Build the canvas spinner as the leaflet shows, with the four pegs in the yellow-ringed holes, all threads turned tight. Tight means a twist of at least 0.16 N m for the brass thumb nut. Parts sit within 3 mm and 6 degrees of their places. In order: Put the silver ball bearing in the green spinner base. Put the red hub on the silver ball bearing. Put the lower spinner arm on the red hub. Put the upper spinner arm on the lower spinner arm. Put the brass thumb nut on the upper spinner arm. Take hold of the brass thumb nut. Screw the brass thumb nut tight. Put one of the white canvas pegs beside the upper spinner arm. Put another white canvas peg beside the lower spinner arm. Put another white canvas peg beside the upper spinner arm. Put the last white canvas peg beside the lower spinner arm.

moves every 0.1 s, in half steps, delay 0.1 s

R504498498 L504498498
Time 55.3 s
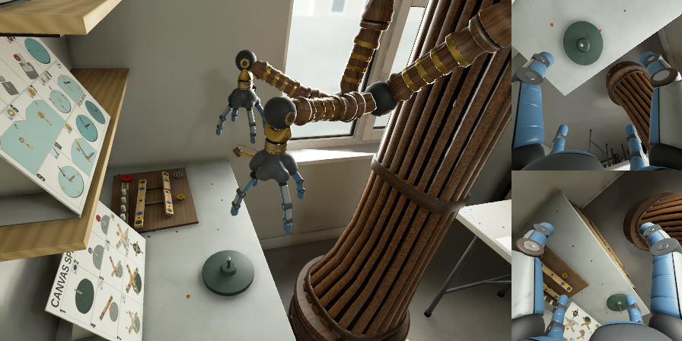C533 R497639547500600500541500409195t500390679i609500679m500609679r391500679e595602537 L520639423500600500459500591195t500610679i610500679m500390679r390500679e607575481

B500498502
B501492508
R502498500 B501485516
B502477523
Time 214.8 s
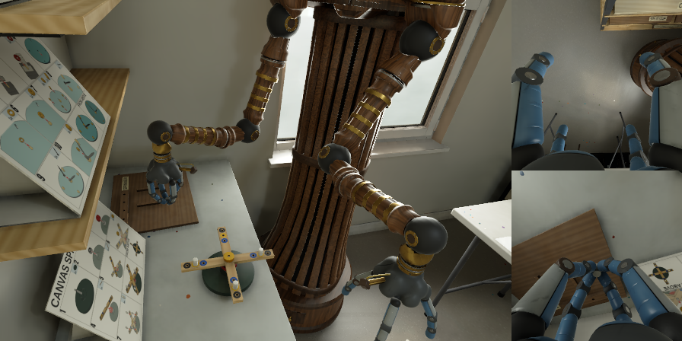C533 R431685477500600500424500435011t500485678i516499679m500515679r485499679e503640547 L600682367500600500415500552195t500610679i610500679m500390679r390500679e576624467

R594500449
R594500449
R594498449
R594498449
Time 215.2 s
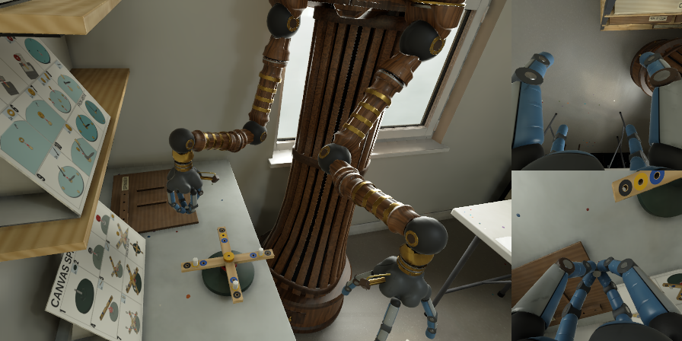C533 R451685465500600500424500435011t500485678i516499679m500515679r485499679e510642546 L600682367500600500415500552195t500610679i610500679m500390679r390500679e576624467

R592500449
R592500449i487501493
R590498451
R580500456
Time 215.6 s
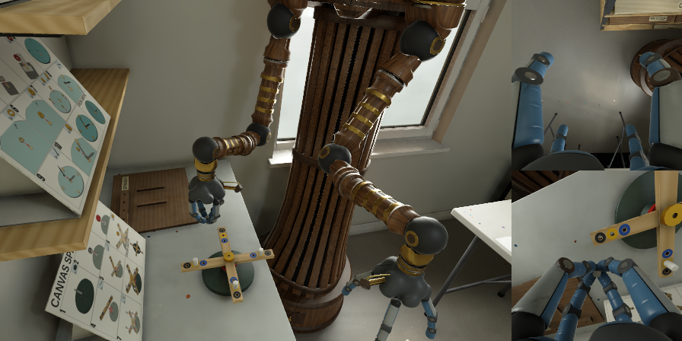C533 R472685453500600501424500435011t500485678i516500679m500515679r485499679e514642544 L600682367500600500415500552195t500610679i610500679m500390679r390500679e576624467

R565500465
R544502477
R525502488
R512500497
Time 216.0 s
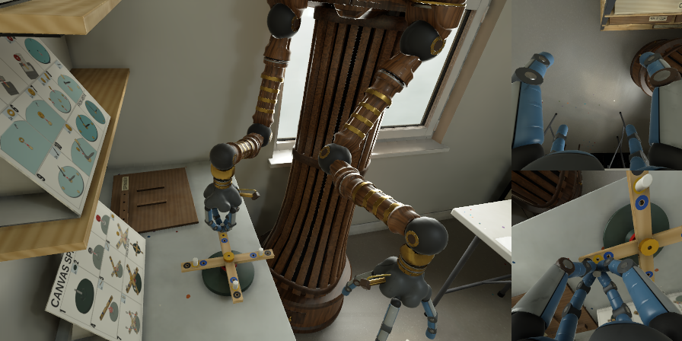C533 R484686445500600501424500435011t500485678i516500679m500515679r485499679e515642541 L601682366500600500415500552195t500610679i610500679m500390679r390500679e576624467

hold
hold
R500500502
hold
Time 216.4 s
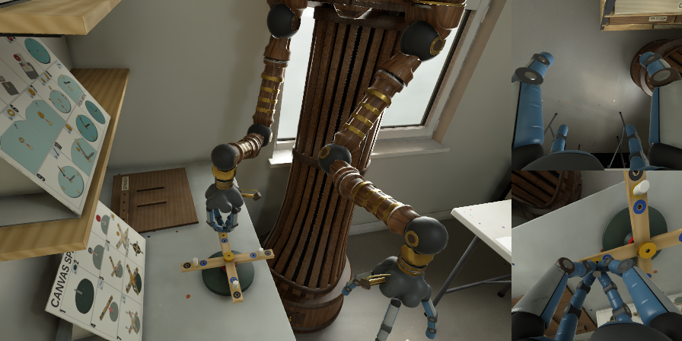C533 R485686445500600500424500434011t500485678i516500679m500515679r485499679e516642541 L600682367500600500415500552195t500610679i610500679m500390679r390500679e576624467

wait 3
R500498502
hold
hold
R500500502
hold
hold
R500500502
R500504502
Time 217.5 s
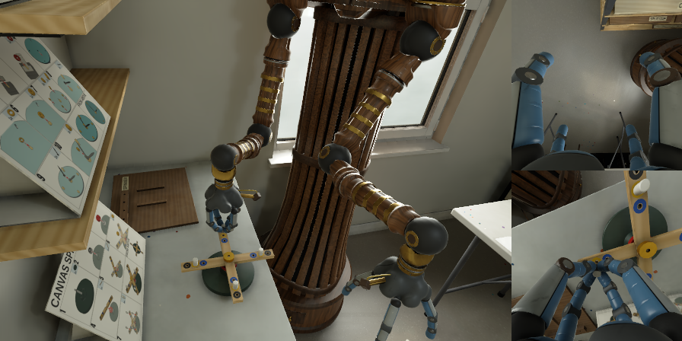C533 R485686445500600500424500434011t500485678i516500679m500515679r485499679e515642541 L600682367500600500415500552195t500610679i610500679m500390679r390500679e576624467

R500508504
R502508502
R502508502
R500510502
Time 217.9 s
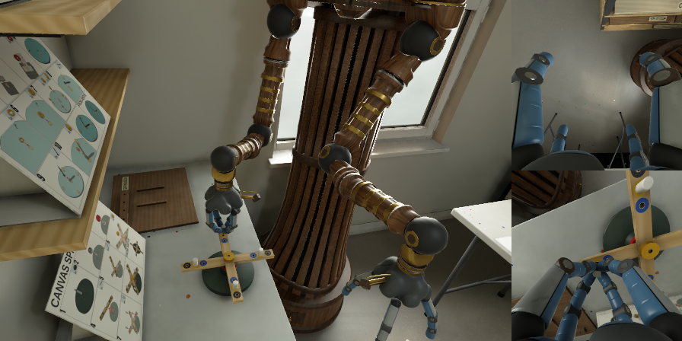C533 R485688445500600500424501434011t500485678i516500679m500515679r485499679e516642542 L600682367500600500415500552195t500610679i610500679m500390679r390500679e576624467

R500510502
R502510502
R502510502
R500510502
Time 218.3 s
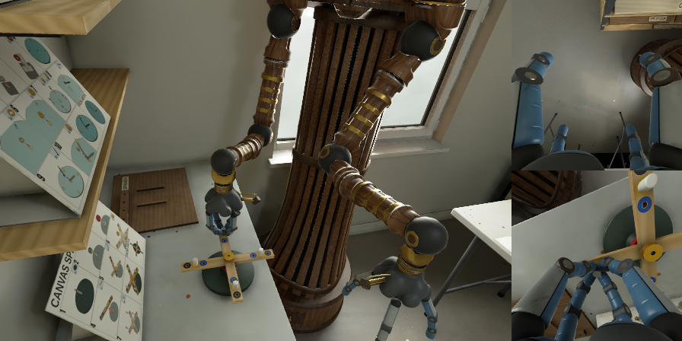C533 R485690445500600500424501434011t500485678i516500679m500515679r485499679e516642542 L600682367500600500415500552195t500610679i610500679m500390679r390500679e576624467

R500508502
R500506502
R502502502
hold
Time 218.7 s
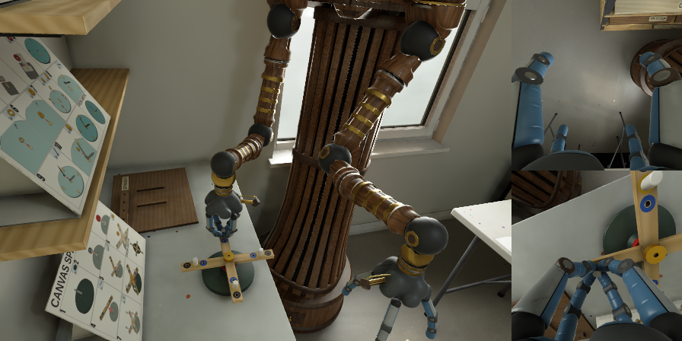C533 R485692445500600500424500434011t500485678i516500679m500515679r485499679e517642542 L601682367500600500415500552195t500610679i610500679m500390679r390500679e576624467

hold
R500498502500498500500t500506497i488501494m499490495r510500495
Rt500503499i494501497m500495498r505500498
R500498502500496500500t500499500i501500500m500501500r499500500
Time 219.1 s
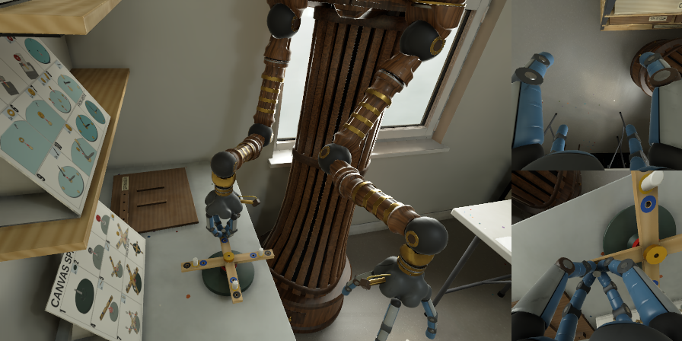C533 R485692445500600500425500434011t500485678i516500679m500515679r485499679e517642542 L601682367500600500415500552195t500610679i610500679m500390679r390500679e576624467

hold
R502500502500496500500t500498499i502500499m500502499r499500499
Rt500498499i502500499m500502499r498500499
R502496502t500496500i504500500m500504500r496500500
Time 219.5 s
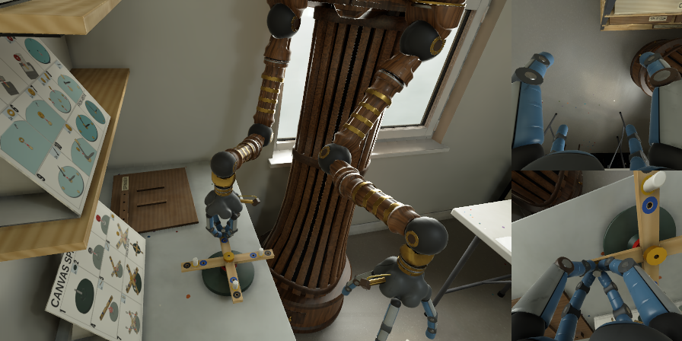C533 R485692445500600500427500432015t500483678i517500679m500517679r483499679e517642542 L600682367500600500415500552195t500610679i610500679m500390679r390500679e576624467

R500492502t500491500i510500500m500510500r489500500
R500484502t500486501i514500501m500514501r485500501
R500470500500498500500t500483500i517500500m500518500r482501500e484496493
R502444500500494500500t500482500i518500500m500519500r481501500e479494488
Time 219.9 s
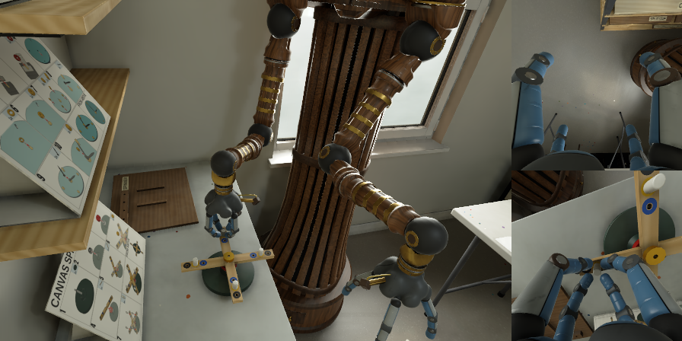C533 R485691445500600500427501432032t500474678i526500678m500525678r475499679e516642542 L600682367500600500415500552195t500610679i610500679m500390679r390500679e576624467

R502428500500492500500t500482500i519500500m500519500r481500500e475494482
R504444498500492500500t500482500i519500500m500519500r481500500e471494486
R502470498500494500500t500482500i519500500m500519500r481500500e466492493
R502484502t500485500i517500500m500517500r483500500e466492497
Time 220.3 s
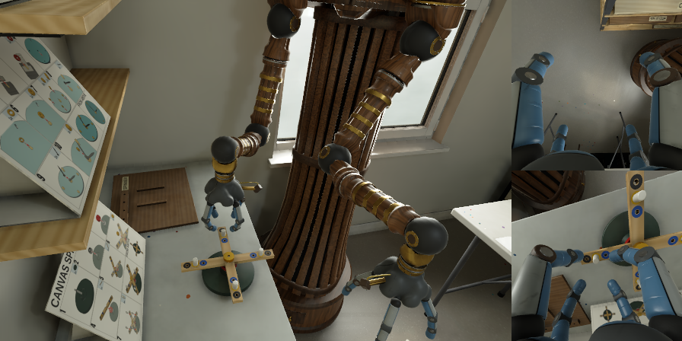C533 R485678445500600500431500428078t500451678i548500679m500548678r452500679e512641540 L601682367500600500415500552195t500610679i610500679m500390679r390500679e576624467

R504482494500498500500e452488498
R503476488498496500500e428482497
R500482498e415478506
R501494512502498498500e425480512
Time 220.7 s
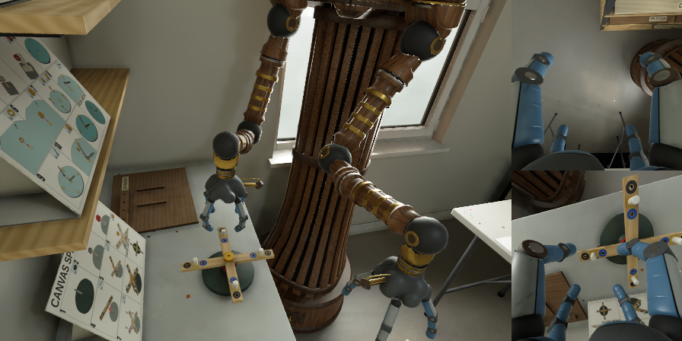C533 R486674443499600499433499426108t500436678i564500679m500564678r436500679e502639541 L601682367500600500415500552195t500610679i610500679m500390679r390500679e576624467

R501494512e449484506
R504486506502496498500e470488496
R506484502500496498500e477490492
R504484498500498498500e475488492
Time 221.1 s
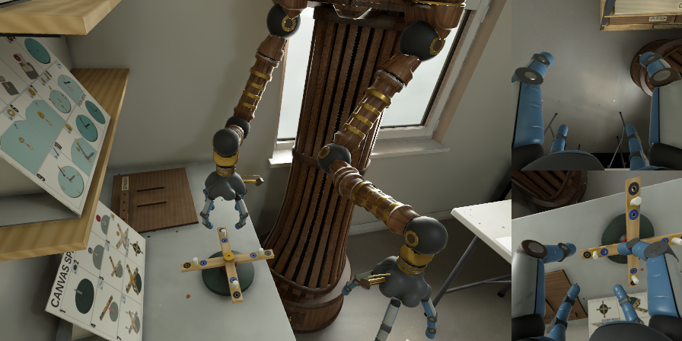C533 R486672445499600500434500425109t500436678i564500679m500564678r436500679e491636543 L600682367500600500415500552195t500610679i610500679m500390679r390500679e576624467

R502484498500498498500e471486492
R504484500500496500500e468484494
R510468495500492500500e443470486
R523444486500488500500e414448469
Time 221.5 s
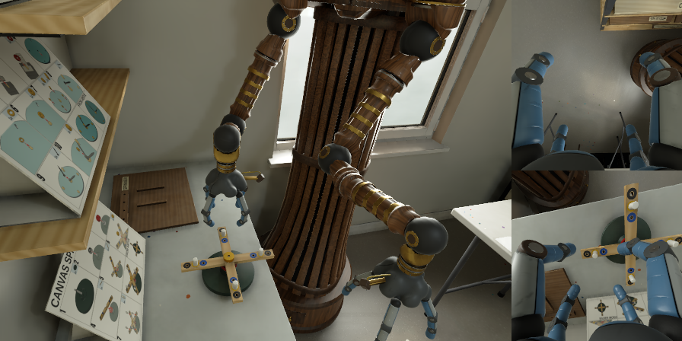C533 R486669444500600500436500423109t500436678i564500679m500564678r435500679e486634542 L600682367500600500415500552195t500610679i610500679m500390679r390500679e576624467

R536436479500484498500e409438455
R550442472500482498500e424436442
R561456464500482498500e437432433
R569472457500482498500e443426426
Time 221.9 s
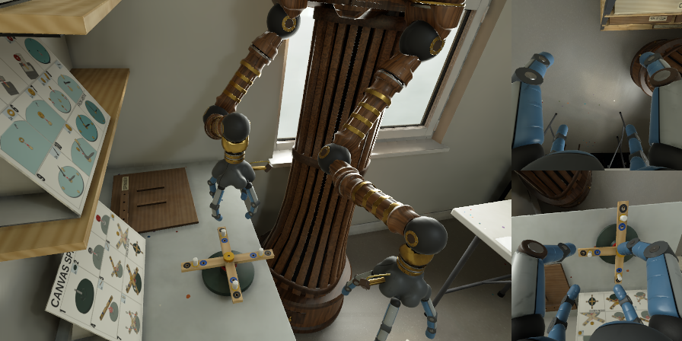C533 R494657439499600500445500417109t500436678i564500679m500565678r435500679e468622534 L600682367500600500415500552195t500610679i610500679m500390679r390500679e576624467

R569486457500484498500e454424424
R561492463498486498500e465430433
R548496472498488496500e474442448
R531498484498492496500e485462465
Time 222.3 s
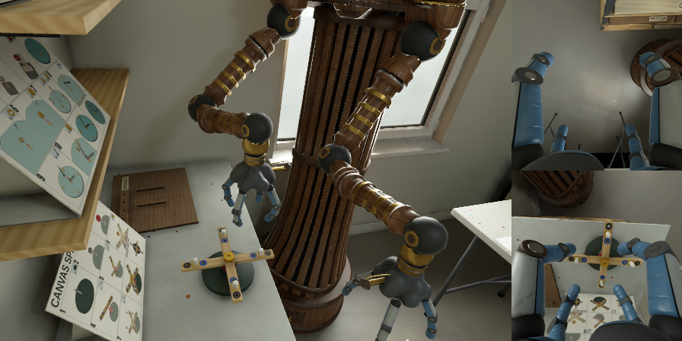C533 R508653430498600501456500410109t500436678i564500679m500565678r435500679e458606518 L600682366500600500415500552195t500610679i610500679m500390679r390500679e576624467

R519496491498496498500e493478481
hold
hold
hold
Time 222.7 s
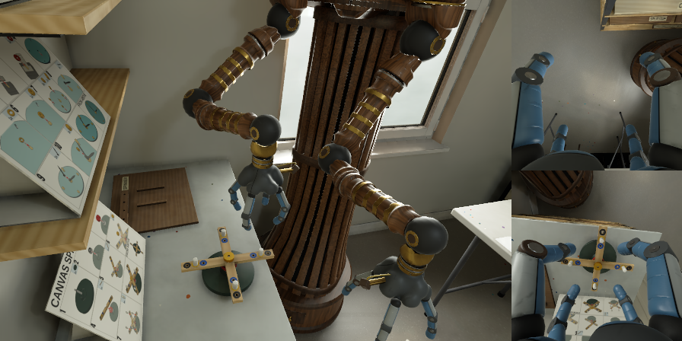C533 R512653427499600500459500409109t500436678i564500679m500565678r435500679e456600513 L600682367500600500415500552195t500610679i610500679m500390679r390500679e576624468

hold
hold
hold
hold
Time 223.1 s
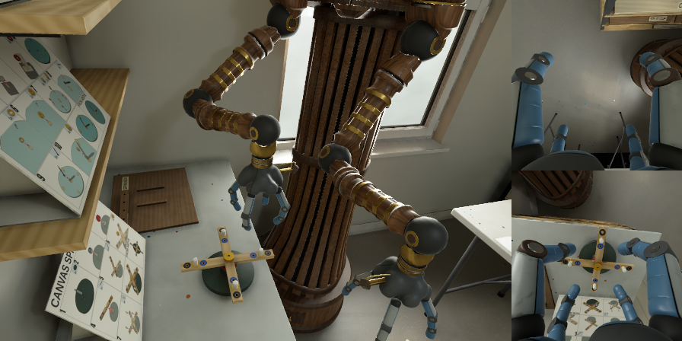C533 R512653427500600500459500409109t500436678i564500679m500565678r435500679e456600513 L600682367500600500415500552195t500610679i610500679m500390679r390500679e576624468

hold
hold
hold
hold
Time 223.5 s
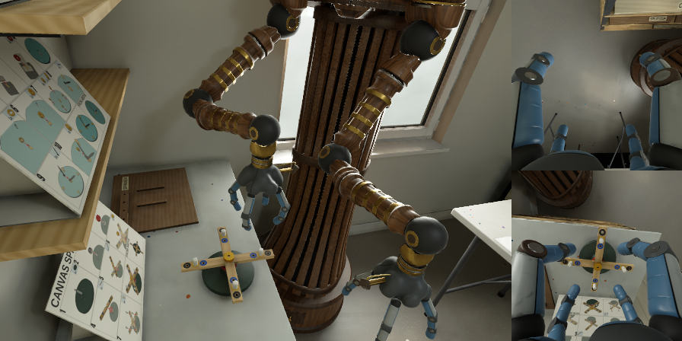C533 R512653427500600500459500409109t500436678i564500679m500565678r435500679e456600513 L600682367500600500415500552195t500610679i610500679m500390679r390500679e576624468

done
